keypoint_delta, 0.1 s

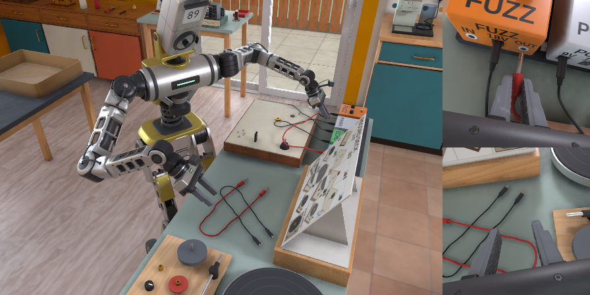R -39 788 853, 70 69 -18, -25 0 -97, 41. L 493 900 1538, 51 83 -21, -38 0 -93, 13. Base. Camera 948, -1 58 82, 100 1 0

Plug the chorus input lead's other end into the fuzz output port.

R500500500 L504501497505500513496500490 B500500500
